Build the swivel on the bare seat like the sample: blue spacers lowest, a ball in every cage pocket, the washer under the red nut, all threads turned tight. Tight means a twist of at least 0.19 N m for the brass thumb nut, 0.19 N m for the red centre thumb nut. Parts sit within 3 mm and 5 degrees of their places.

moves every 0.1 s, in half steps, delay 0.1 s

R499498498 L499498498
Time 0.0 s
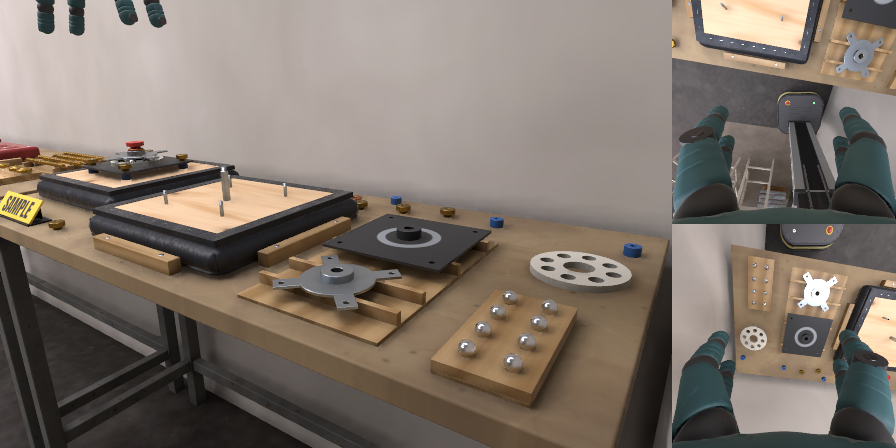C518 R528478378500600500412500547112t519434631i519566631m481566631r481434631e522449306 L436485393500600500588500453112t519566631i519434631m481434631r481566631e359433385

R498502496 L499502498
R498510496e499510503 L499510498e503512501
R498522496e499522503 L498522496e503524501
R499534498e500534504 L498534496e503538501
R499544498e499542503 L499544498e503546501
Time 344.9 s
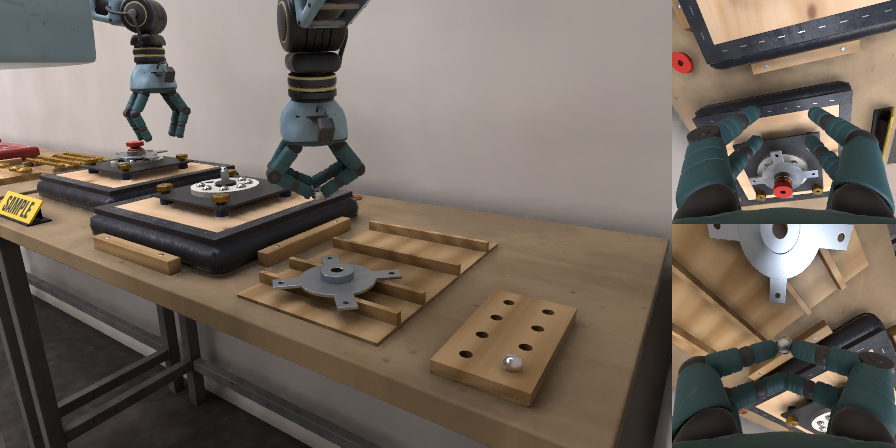C518 R487541415497599514402500478010t518487608i519513608m481506608r481495608e513468341 L408528502500600500425500434049t518533631i519467631m481467631r481533631e334454503

R404476608e529546658
R400476606e513542659
R399474604e493534663
R398472602
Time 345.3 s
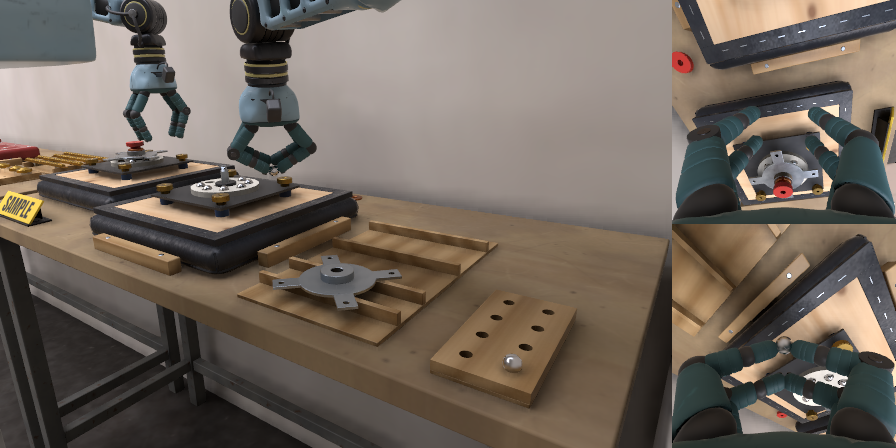C518 R472537433497599513402500478010t518487608i519513608m481506608r481495608e517474364 L408528502500600500425500434049t518533631i519467631m481467631r481533631e334454503

R398474602
R399478604
R404498603
R412522595
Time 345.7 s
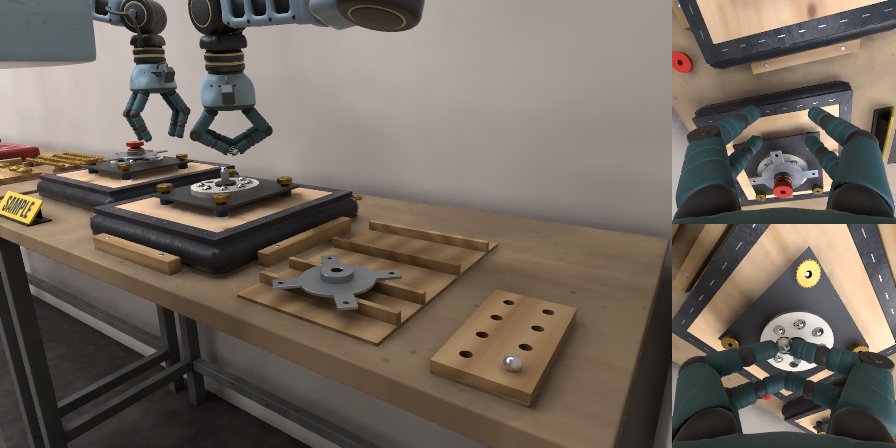C518 R454533453498599513402501478010t518487608i519513608m481506608r481495608e511478393 L408528502500600500425500434049t518533631i519467631m481467631r481533631e334454503

R436552569504498502500
R464570539
R487568514
R498552501
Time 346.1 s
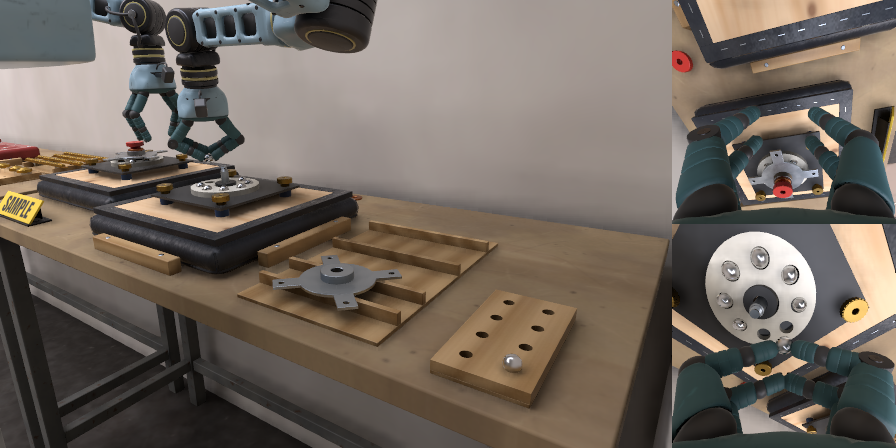C518 R441540467497599513403500477010t518487608i519513608m481506608r481495608e499483408 L408528503500600500425500434049t518533631i519467631m481467631r481533631e334454503

R501530497
R501514497
hold
Rt500504498i501493496m500495497
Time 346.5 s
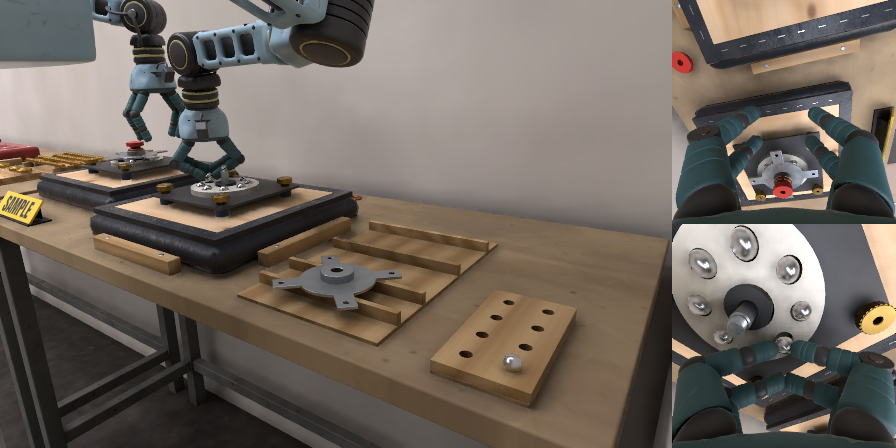C518 R440547467497599514403500477010t518487608i519513608m481506608r481495608e498486408 L408528502500600500425500434049t518533631i519467631m481467631r481533631e334454503

hold
hold
hold
R502500496
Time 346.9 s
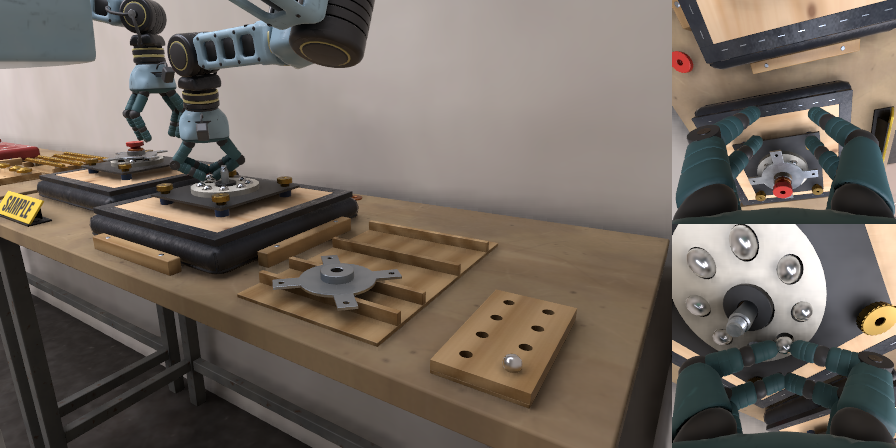C518 R441547467497599515403500477010t518487608i519513608m481506608r481495608e498486407 L408528502500600500425500434049t518533631i519467631m481467631r481533631e333454503

hold
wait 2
Rt500503498i501495497m500496497r500504497
Rt500501499i500498499m500499499r500501499
Rt500499500i500501500m500501500r500499500
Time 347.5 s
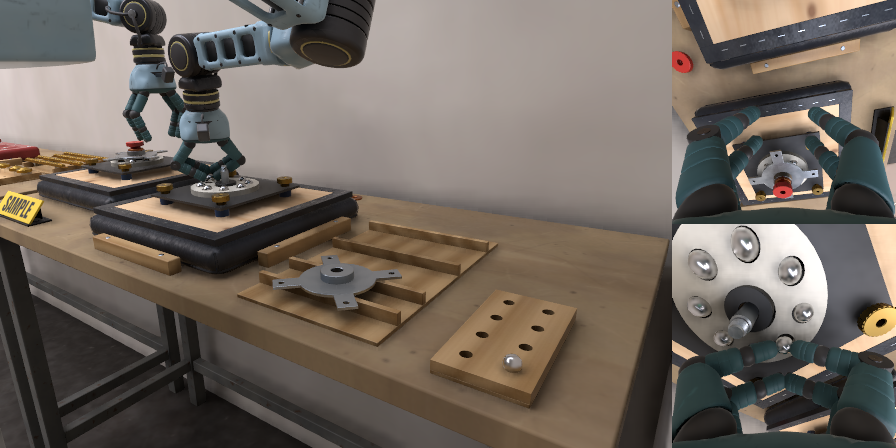C518 R441547467497599515403500477010t518487608i519513608m481506608r481494608e498486407 L408528503500600500425500434049t518533631i519467631m481467631r481533631e333454503

R501496497t500497500i500503500m500503500r500497500
R501480494t500495500i500505500m500505500r500495500
R506460491t500492500i500508500m500511500r500488500
R521440474t500496501i500504501m500510501r500489501
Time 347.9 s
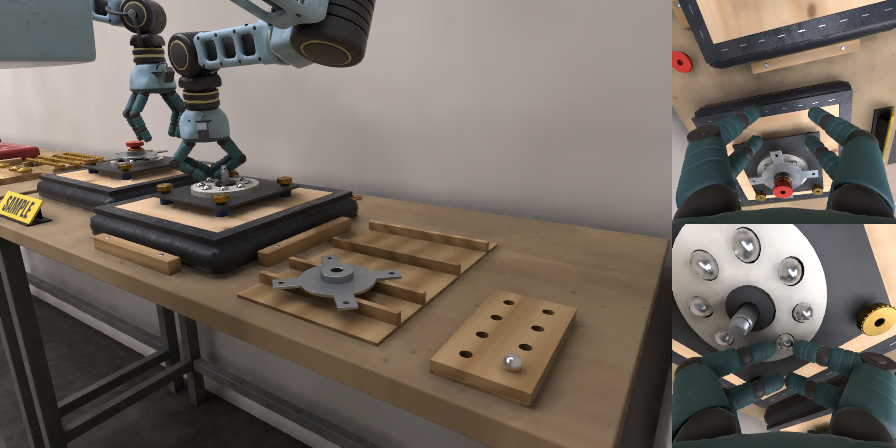C518 R441546467497599515403500477015t518484608i519516608m481509608r481492608e499486407 L408528503500600500425500434049t518533631i519467631m481467631r481533631e334454503

R541432450500502500500m500508501
R564446424
R585470405499504498500e568470397
R597494394499506498500r500499500e563472373
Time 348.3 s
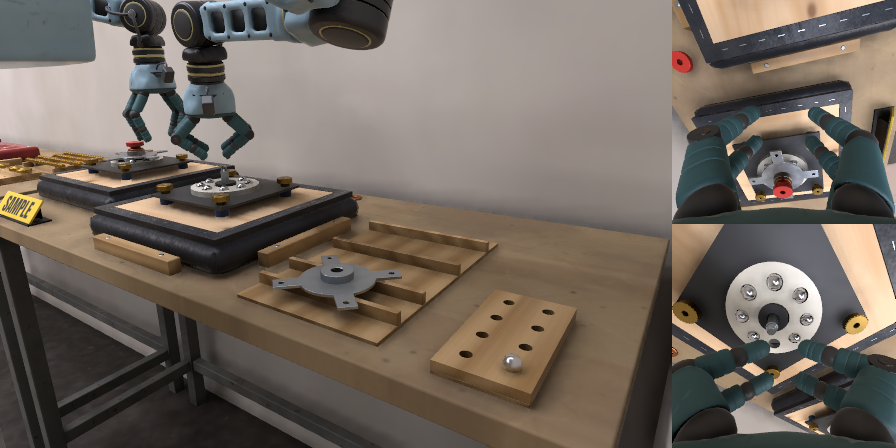C518 R447535460497599515403500478024t518480609i519520609m481518609r481482609e506481400 L408528503500600500425500434049t518533631i519467631m481467631r481533631e333454503

R600506392497506499500m500501500
R600514392497506499500
R601516393497506499500
R600516392
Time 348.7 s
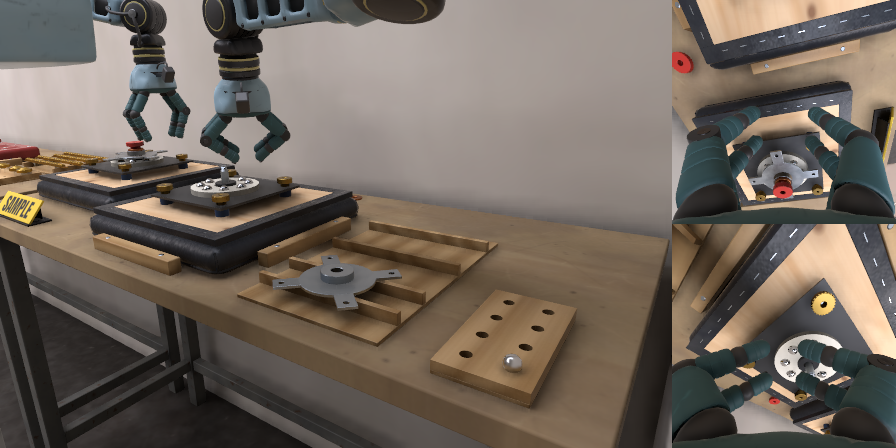C518 R467536439497599515402500482023t518480609i519520609m481519609r481481609e517475367 L408528502500600500425500434049t518533631i519467631m481467631r481533631e333454503

R599514390497504499500
R596514390497506499500
R594514386
R587514384499504498500
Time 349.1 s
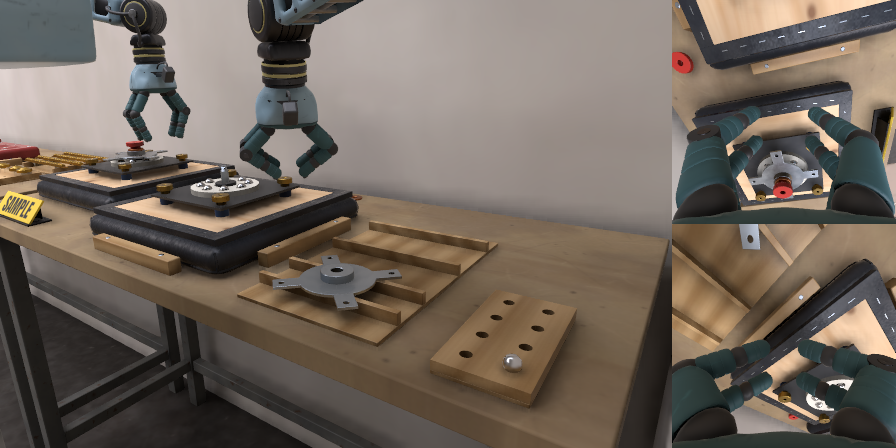C518 R483538421498599515401500484023t518480609i519520609m481520609r481481609e515468345 L408528502500600500425500434049t518533631i519467631m481467631r481533631e333454503

R583512381499504498500
R578512378499506498500
R574512376e417440412
R569512372497506499500e417448426
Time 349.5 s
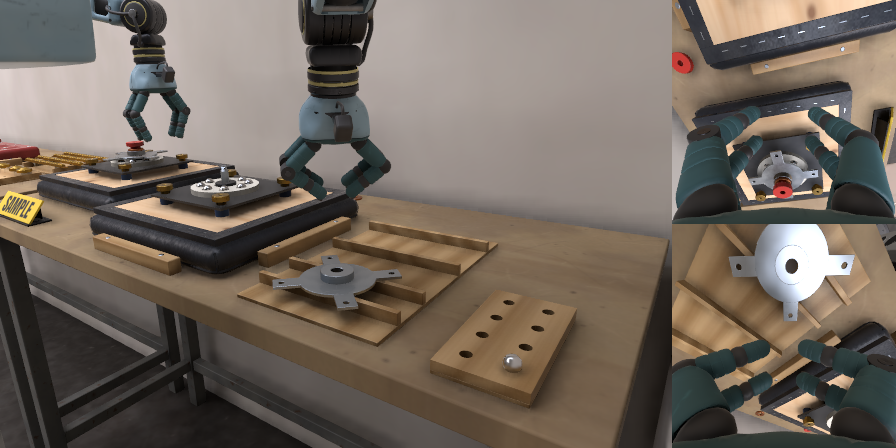C518 R499541400498599515401500487023t518480609i519520609m481520609r481481609e502456322 L408528502500600500425500434049t518533631i519467631m481467631r481533631e334454503

R566512371e421458443
R564514371497506499500
R564514371499506498500
R564514371499506498500
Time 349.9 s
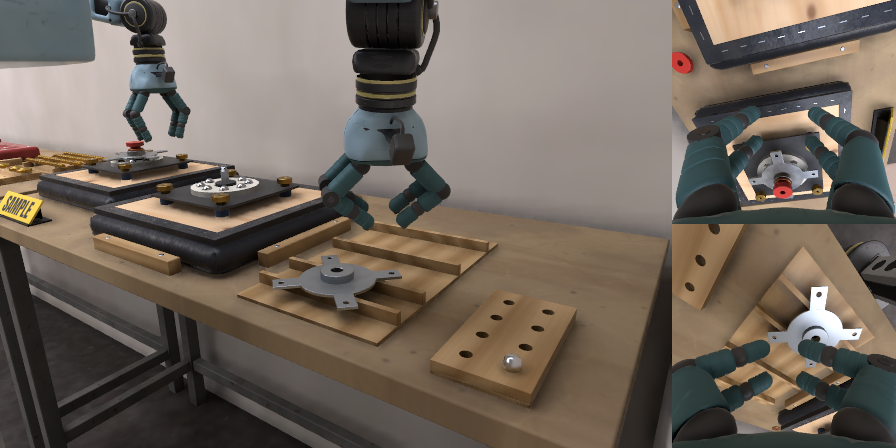C518 R512543377498599514400500490023t518480609i519520609m481520609r481481609e487447310 L408528502500600500425500434049t518533631i519467631m481467631r481533631e334454503

R564516371e464488483
R567522376499504498500e475506485
R567530386
R558544416
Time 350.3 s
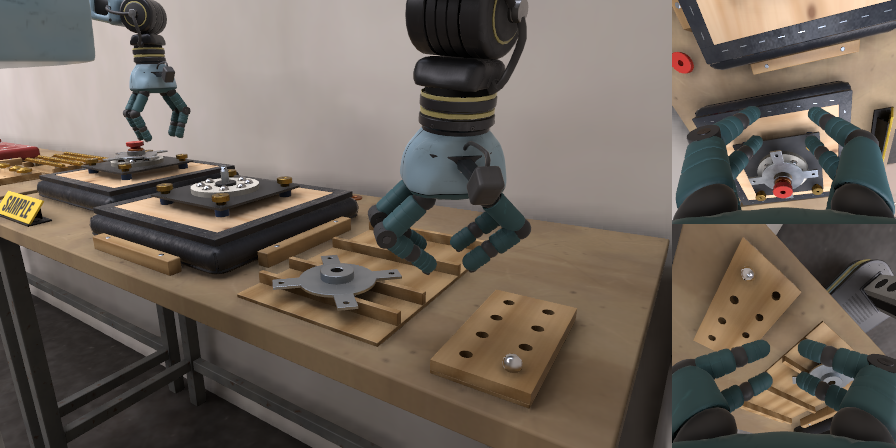C518 R524546353499599515400500493023t518480609i519520609m481520609r481481609e480444306 L408528502500600500425500434049t518533631i519467631m481467631r481533631e334454503

R546554451
R527550486
R510540508497500499500
R499522513
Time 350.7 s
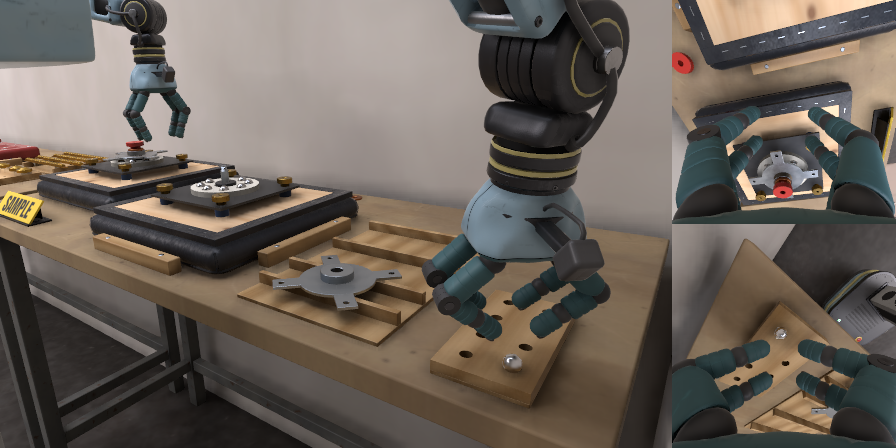C518 R533555342499599515400500494023t518480609i519520609m481520609r481481609e484449308 L408528502500600500425500434049t518533631i519467631m481467631r481533631e334454503

hold
hold
hold
hold
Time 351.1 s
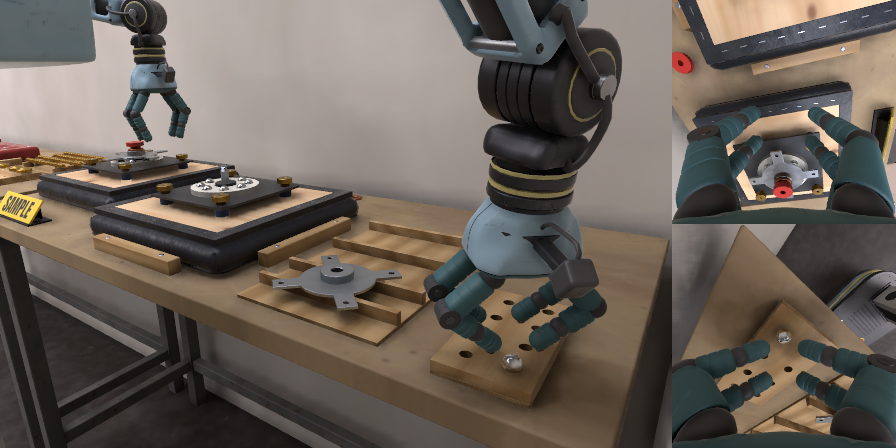C518 R534558343499599514400500495023t518480609i519520609m481520609r481481609e486450309 L408528502500600500425500434049t518533631i519467631m481467631r481533631e334454503

hold
hold
R496498501
R494498502
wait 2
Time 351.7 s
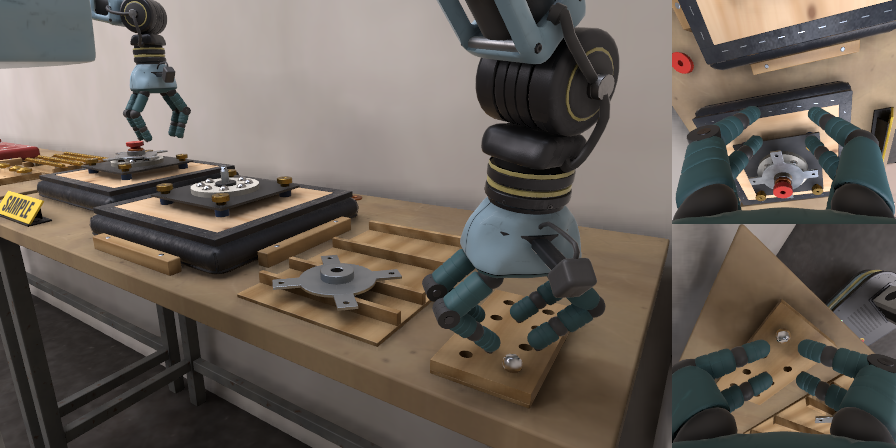C518 R533558344499599514400500495023t518480609i519520609m481520609r481481609e486450309 L408528502500600500425500434049t518533631i519467631m481467631r481533631e334454503

hold
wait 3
R501516502
R501530502
R499532503
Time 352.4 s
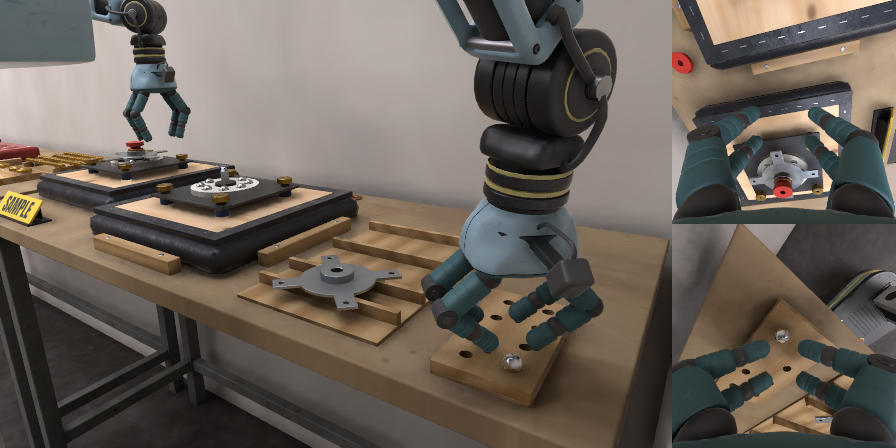C518 R533559344499599514400500495023t518480609i519520609m481520609r481481609e487450309 L408528502500600500425500434049t518533631i519467631m481467631r481533631e334454503

R500520500
R498510501
hold
hold
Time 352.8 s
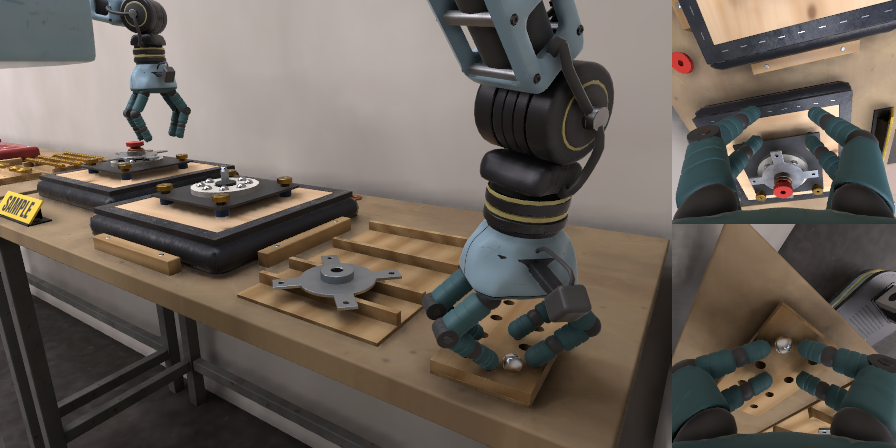C518 R534563344499599514400500495023t518481609i519520609m481520609r481481609e490452311 L408528502500600500425500434049t518533631i519467631m481467631r481533631e334454503

R499504498
hold
Rt500504501i500496501m500495500r500505500
R499502498503500501500
R499500498t500505500
